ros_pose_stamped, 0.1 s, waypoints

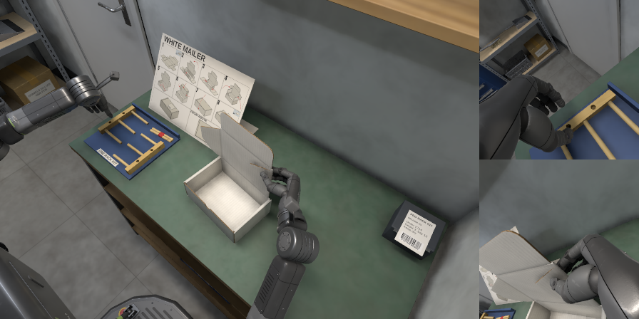R 612 -124 196, 13 96 -26, 99 -14 0, 0, tips 15 39 123, 18 54 125, 6 55 123, -12 56 120, -28 54 109. L 525 527 88, 17 -3 -99, -19 -98 0, 35, tips 15 -22 125, 21 -72 126, 4 -72 125, -13 -72 121, -28 -74 109. Base. Camera 221 -351 862, 46 38 -81, 63 -77 0
right_pose: {position: {x: 0.6117, y: -0.1245, z: 0.1957}, orientation: {x: -0.597, y: -0.521, z: -0.460, w: 0.401}}
right_gripper: {position: 0.0002}
right_thumb: {thumb_x: 0.0151, thumb_y: 0.0395, thumb_z: 0.1230}
right_index: {index_x: 0.0179, index_y: 0.0545, index_z: 0.1247}
right_middle: {middle_x: 0.0057, middle_y: 0.0549, middle_z: 0.1225}
right_ring: {ring_x: -0.0124, ring_y: 0.0562, ring_z: 0.1198}
right_little: {little_x: -0.0280, little_y: 0.0545, little_z: 0.1088}
left_pose: {position: {x: 0.5245, y: 0.5265, z: 0.0885}, orientation: {x: 0.992, y: -0.097, z: 0.085, w: 0.009}}
left_gripper: {position: 0.0353}
left_thumb: {thumb_x: 0.0152, thumb_y: -0.0217, thumb_z: 0.1246}
left_index: {index_x: 0.0214, index_y: -0.0721, index_z: 0.1258}
left_middle: {middle_x: 0.0039, middle_y: -0.0720, middle_z: 0.1253}
left_ring: {ring_x: -0.0126, ring_y: -0.0722, ring_z: 0.1213}
left_little: {little_x: -0.0278, little_y: -0.0745, little_z: 0.1093}
base: {forward: 0.0000, left: 0.0000, turn_left: 0.000}

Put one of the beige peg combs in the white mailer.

right_pose: {position: {x: 0.6111, y: -0.1241, z: 0.1935}, orientation: {x: -0.599, y: -0.522, z: -0.454, w: 0.403}}
right_gripper: {position: 0.0000}
right_thumb: {thumb_x: 0.0168, thumb_y: 0.0646, thumb_z: 0.1117}
right_index: {index_x: 0.0198, index_y: 0.0359, index_z: 0.1159}
right_middle: {middle_x: 0.0051, middle_y: 0.0431, middle_z: 0.1148}
right_ring: {ring_x: -0.0123, ring_y: 0.0546, ring_z: 0.1191}
right_little: {little_x: -0.0277, little_y: 0.0543, little_z: 0.1091}
left_pose: {position: {x: 0.5247, y: 0.5266, z: 0.0884}, orientation: {x: 0.991, y: -0.097, z: 0.092, w: 0.006}}
left_gripper: {position: 0.0348}
left_thumb: {thumb_x: 0.0151, thumb_y: -0.0210, thumb_z: 0.1248}
left_index: {index_x: 0.0214, index_y: -0.0715, index_z: 0.1260}
left_ring: {ring_x: -0.0120, ring_y: -0.0726, ring_z: 0.1219}
left_little: {little_x: -0.0279, little_y: -0.0746, little_z: 0.1093}
base: {forward: -0.0004, left: 0.0001, turn_left: 0.000}
